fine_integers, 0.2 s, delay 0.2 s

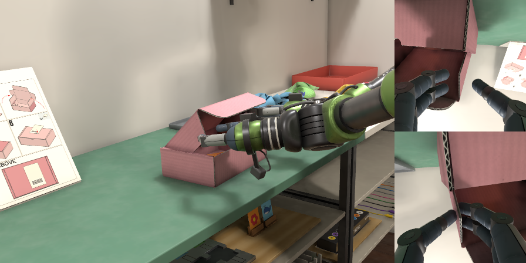R 448 -117 935, 99 14 -7, -14 99 1, 0, tips 0 -13 144, 12 4 145, -12 6 145. L 433 105 938, 90 -39 -19, 39 92 0, 33, tips 0 26 145, 12 -24 146, -12 -24 146. Base. Camera -4 892 1189, 50 -83 -26, -86 -50 -6
44839,-11731,93482,-1094,16393,1099,30,0,-1254,14449,1151,398,14493,-1152,574,14482,43316,10538,93793,3565,17350,-2952,3285,0,2581,14499,1152,-2425,14650,-1151,-2403,14649,0,0,0

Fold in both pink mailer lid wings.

44892,-11695,93389,-1099,16428,1103,0,0,-919,14401,1152,-105,14292,-1151,526,14454,41436,13495,95854,5142,20206,-2168,3291,0,2653,14488,1151,-2436,14643,-1151,-2400,14643,-6,-1,-1
